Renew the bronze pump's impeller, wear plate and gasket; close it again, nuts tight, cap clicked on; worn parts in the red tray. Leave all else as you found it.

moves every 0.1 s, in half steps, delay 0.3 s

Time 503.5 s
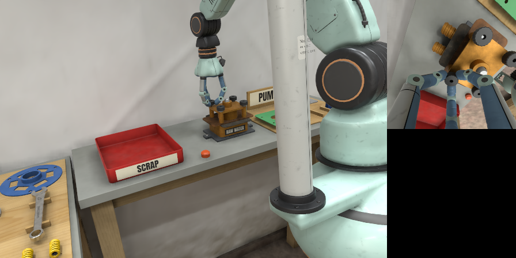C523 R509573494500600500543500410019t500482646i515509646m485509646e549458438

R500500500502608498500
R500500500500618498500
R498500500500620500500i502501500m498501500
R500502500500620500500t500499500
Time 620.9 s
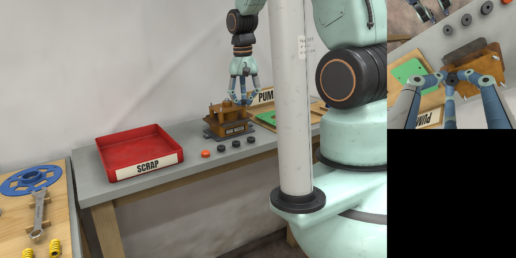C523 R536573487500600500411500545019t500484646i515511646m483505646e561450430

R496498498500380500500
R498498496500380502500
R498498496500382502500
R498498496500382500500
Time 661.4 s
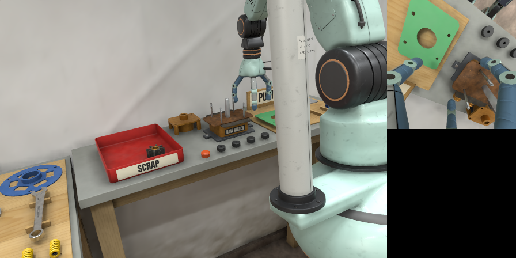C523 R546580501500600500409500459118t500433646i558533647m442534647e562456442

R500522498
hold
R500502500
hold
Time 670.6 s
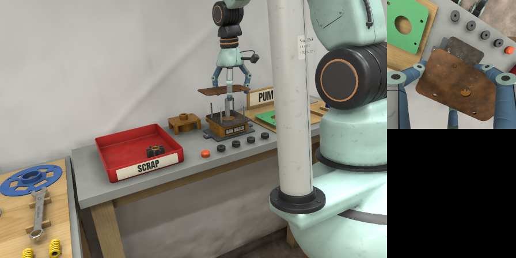C523 R526566492500600500406500467089t500445648i541529646m458529646e558452431

R441498473500542500500
R439498473500544502500
R438498475500544502500
R438498475500544500500
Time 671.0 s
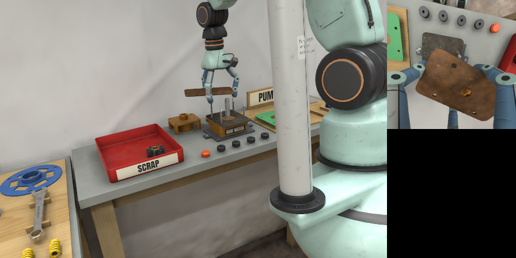C523 R513566487501600500400501497089t500445648i541529646m458529646e554453430

R438498475500542500500
R438498475500542502500
R440498475500544502500
R438498475500544502500
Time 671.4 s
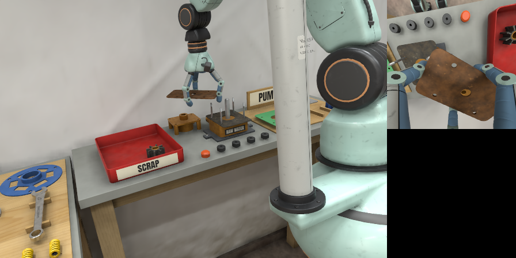C523 R500566482501600500404501529089t500445648i541529646m458529646e549454430

R438498475500542500500
R440498475502542500500
R440498475502544502500
R438498475500544502500
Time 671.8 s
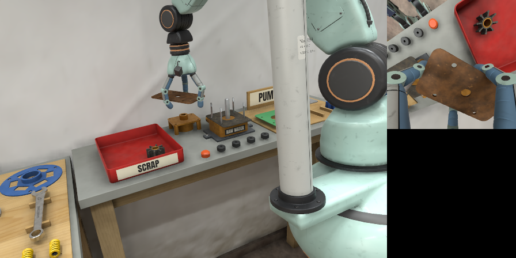C523 R486566476500600499419501559089t500445648i541529646m458529646e542457430

R438498475500542500500
R438498475502542500500
R440498475502544502500
R438498475500544502500
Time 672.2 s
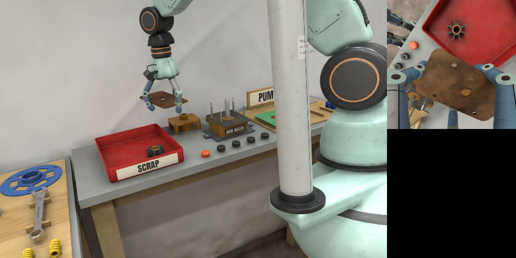C523 R473566471500600499442501582089t500445648i541529646m458529646e535460430

R438498475500542502500
R440500475502542500500
R440504475502542500500
R442518475500540500500
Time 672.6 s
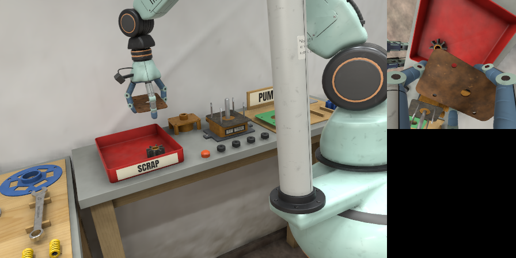C523 R459566465500600500472500596088t500445648i541529646m458529646e527465429

R450536478500536502500
R467558486502524502500
R481576492502514500500
R492584497500506500500
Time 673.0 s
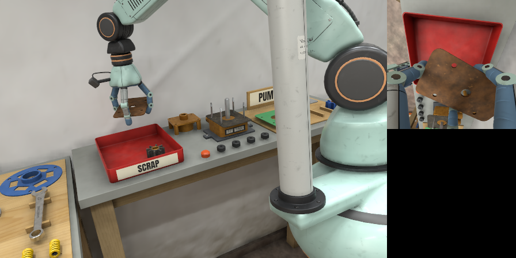C523 R446568460500600500503500600088t500445648i541529646m458529646e519471428

R498580500
R502564500
R502546498
R500530500
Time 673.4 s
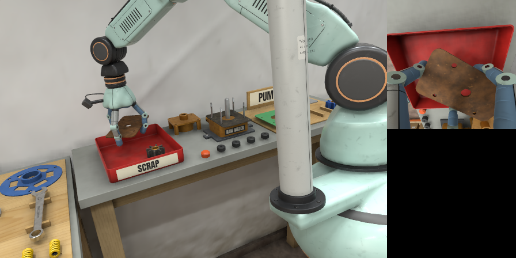C523 R441584458500600500516500599088t500445648i541529646m458529646e511480429

R500520500
R500510500
hold
hold
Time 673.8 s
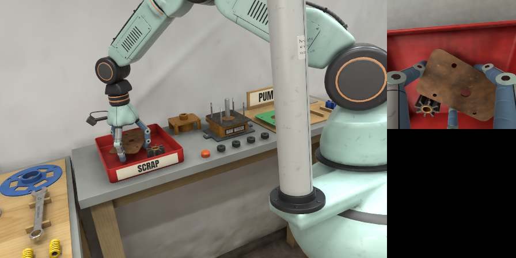C523 R441595458500600499515501599088t500445648i541529646m458529646e508485431

R500500500t500497499i493497500m508497500
Rt500499500i498499500m503499500
Ri501501500m499501500
Rt500499500i502502500m497502500
Rt500497500i504503500m496503500
Rt500490499i513506500m488505500
Ri515505501m486504500
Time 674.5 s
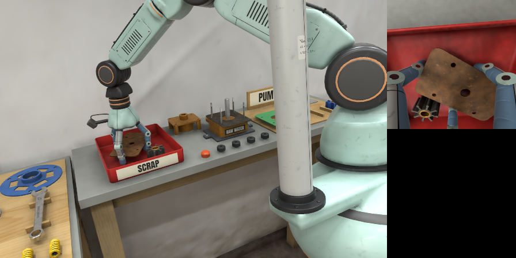C523 R441597458500600500515500599091t500443647i543529646m457529646e508486431

Rt500497499i514504500m487503499
Rt500501500i507500500m495500500
Ri499498500m501498500
Ri496497500m504498500
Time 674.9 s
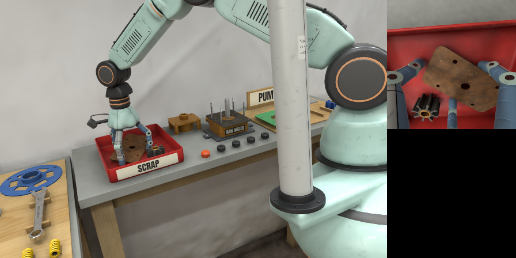C523 R441597458500600500515500599112t500435647i554534646m447534647e508486431

hold
Ri497499500m502499500
hold
hold
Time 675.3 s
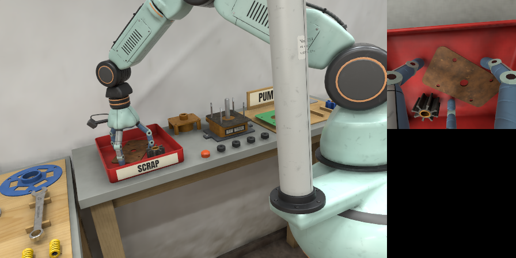C523 R441597458500600500515500599114t500436647i557532646m444532646e508486431

R500478500t500487500i511506501m489506501
R500454500t500483500i515509500m484509500
R502428500t500486500
R506410503t500493499
R519402508500496500500i502501500
R535408512500492500500
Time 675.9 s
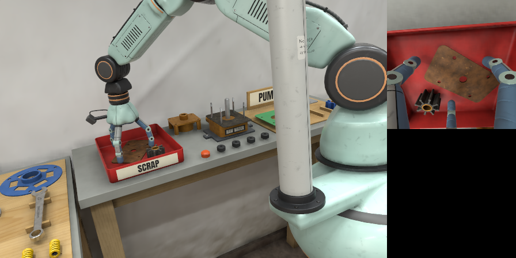C523 R441592458500600500515500599133t500425647i565537647m435537647e509483430

R554424518500490500500t500499500
R574444526500486498500
R585466532498484498500
R591484532498482500500
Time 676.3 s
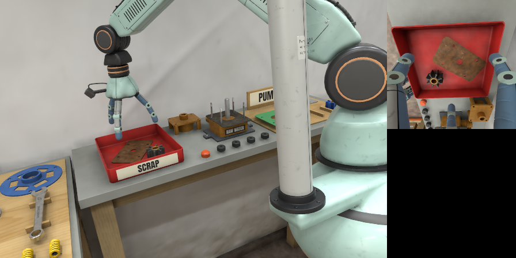C523 R445572459499600500512500599142t500418646i571541646m429541646e518472428

R595494533500482500500
R597498533500482498500
R597500535500482498500
R595500535500482500500
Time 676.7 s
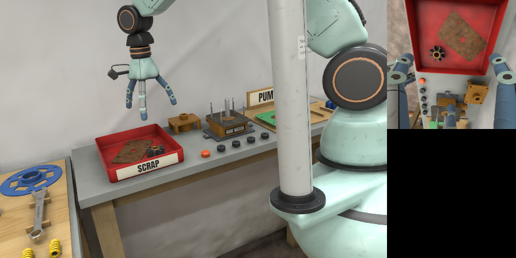C523 R463564465499600500500500600142t500418646i571541647m429541646e531462428

R595500533500480498500
R595500533500480498500
R593500533500482500500
R595498535500482500500
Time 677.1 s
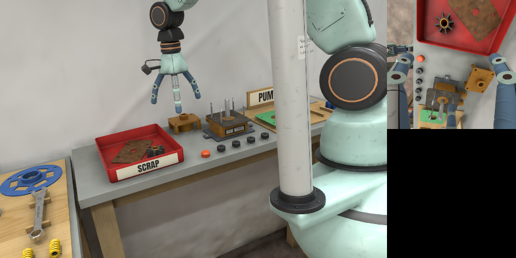C523 R484563473499600500487500599142t500418646i571541647m429541646e543455428

R595500533500482498500
R589504530500484498500
R579520527500484498500
R562542523500486498500
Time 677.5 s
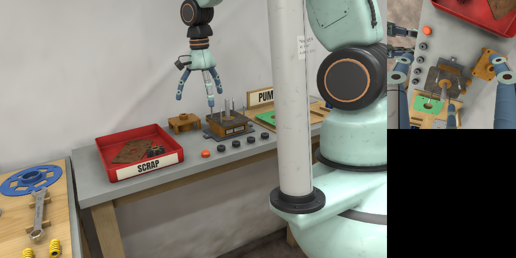C523 R505563480499600500472500596142t500418646i571541647m429541646e553451427

R537566514
R515580506
R504574502
R500560500
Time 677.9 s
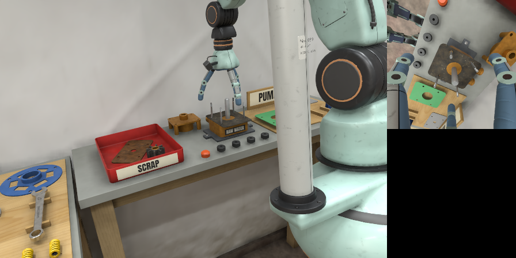C523 R522568486499600500461500592142t500418646i571541647m429541646e558451429

R500544498
R500528500
R498512500
R500504500
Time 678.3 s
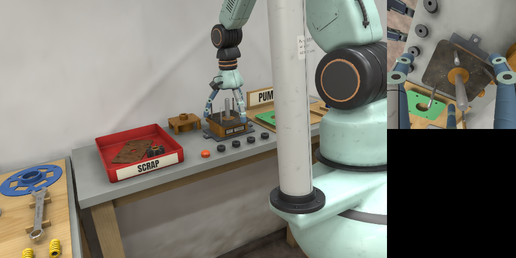C523 R524584487500600499460501592142t500418646i571541647m429541646e554456437

hold
R500500500
Rt500506500i496497500m505497500
hold
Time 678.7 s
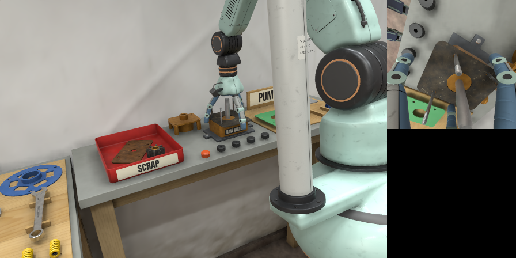C523 R524587487500600500460500592142t500418646i571541647m429541646e552458439

Ri496498500m505497500
Rt500503500i496498500m504498500
Rt500503500i496498500m505497500
Rt500503500i496498500
Rt500503500i496498500m504498500
Rt500503500i501500500m500500501
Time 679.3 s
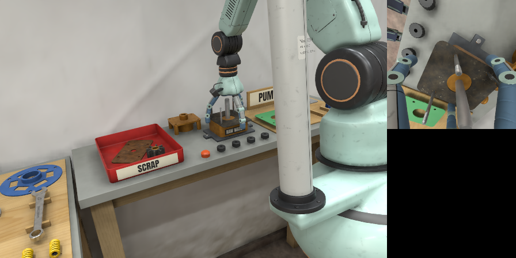C523 R524587487500600500460500592136t500424647i566538647m435538647e552458439

Rt500503500m500501500
Rt500503500i501501500
Rt500503500
Rt500503500
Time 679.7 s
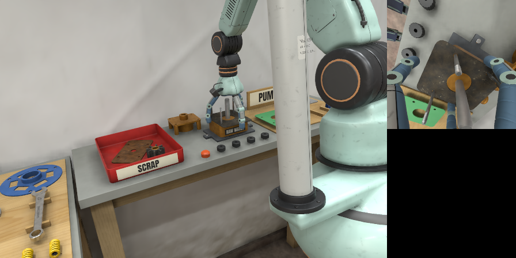C523 R524587487500600500460500592129t500428647i563536647m437536646e552458440

hold
Rt500500501i495497501m505497501
Rt500504501i490494502m511494502
Rt500509502i484491503m517490503
Rt500509501i484491503m517491503
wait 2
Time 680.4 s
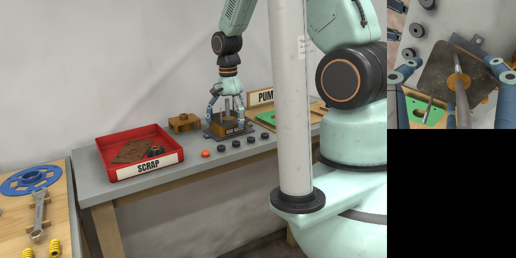C523 R524587487500600500460500592123t500434648i563535647m439535647e552458439

Ri484493502
R500498496i484494502m517493502
R500486496
R502474498
R500464498
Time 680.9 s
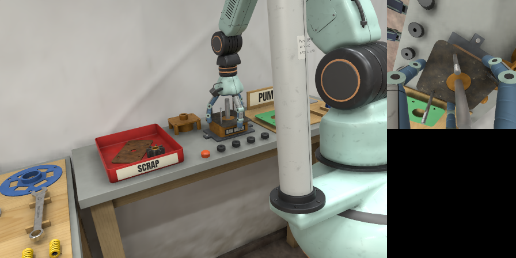C523 R524587487500600500460500592118t500440648i562534647m439533647e552458439

R500462500
R500464500i484496502m517495502
R500464500
R500464498
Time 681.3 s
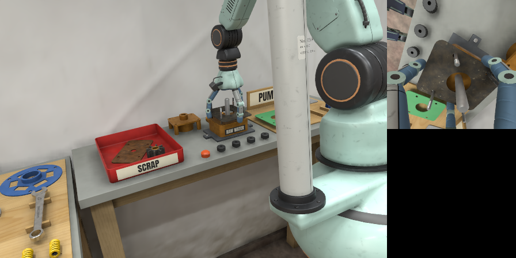C523 R524582487500600500460500592117t500440648i562533647m439532647e554456437

R500462498
R500464500
R498462500
R496458500500498500500
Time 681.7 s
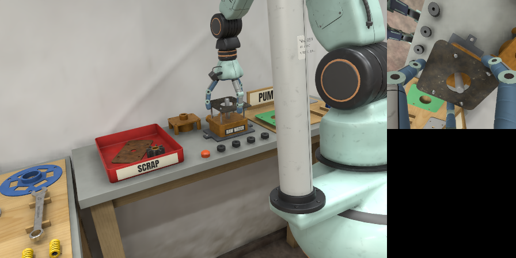C523 R524574487500600500460500592117t500439648i562533647m440532647e556453432

R490456499500494500500
R474472495500484500500m517496501
R455488491500472500500
R437498485500462500500i483497502
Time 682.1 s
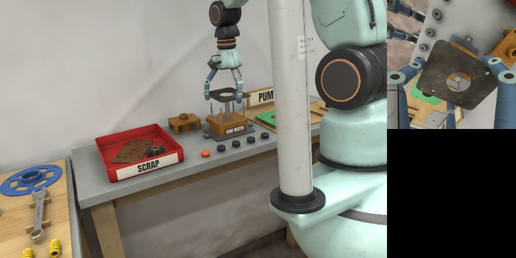C523 R523565487500600500459500591117t500439648i562533647m440532647e559450428

R428500482500458500500
R424500481500456502500
R423500483500454502500m517497502
R425500484500456500500
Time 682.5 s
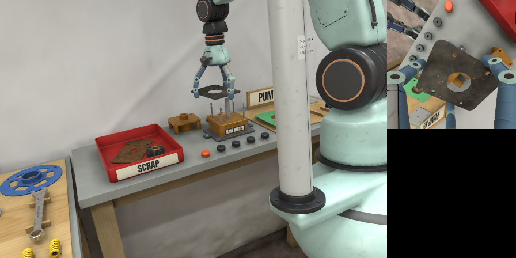C523 R513562484500600500440500580117t500439648i562533647m440532647e557450427

R426500482500456500500
R426502482498456502500
R426500482498456502500
R425500484500456502500
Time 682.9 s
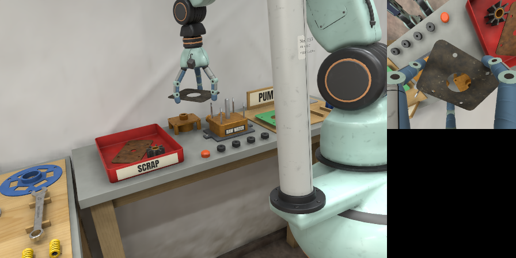C523 R496562480501600500416500555117t500439648i562533647m440533647e549453428

R424500481500454502500
R424500481500456502500
R425500484500456502500m518496502
R425500484500456500500
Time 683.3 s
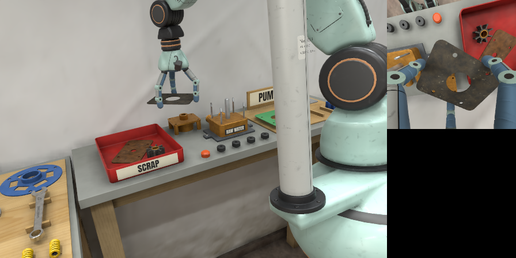C523 R479562476500600500403500524117t500439648i562533647m440533647e541457430

R426502482500456500500t500502500
R426504482500456502500
R425508484500456502500
R431528484500458502500
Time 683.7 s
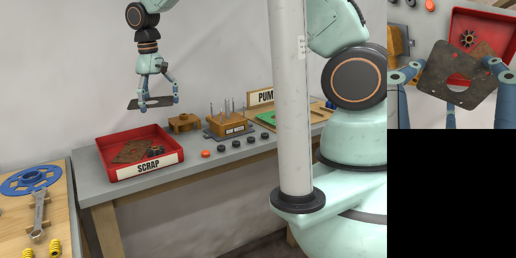C523 R463562472501600500400501490117t500439648i562533647m440533647e531463431

R441552485500466502500i482497502
R461574492500478502500
R480588496500488500500
R494594497i483497502m518497502
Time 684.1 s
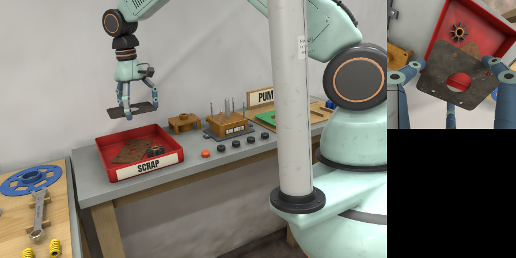C523 R448567469500600500409500459117t500439648i562533647m440533647e520472431

R500588500
R502568500
R500548500
R500530500
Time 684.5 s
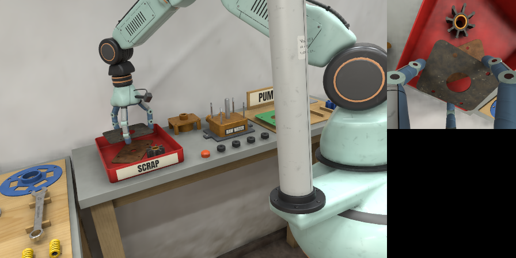C523 R443586468501600499412501452117t500439648i561533647m440533647e512482434

R502522500
R500512500
R500504500
hold
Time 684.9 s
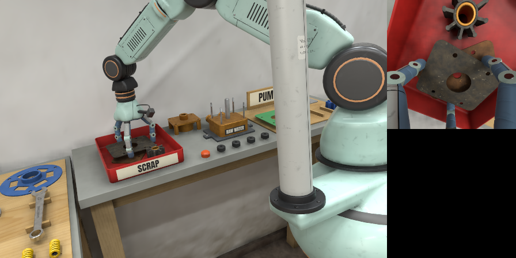C523 R443595468501600500412500452117t500439648i561533647m440533647e509487435

Rt500501500
Ri488497502m513496502
Ri496499501m505499501
Rt500499500i501501500m499501500
Rt500497500i503502500m497502500
Rt500494500i504503500m496503500
Rt500483500i508506500m490507500
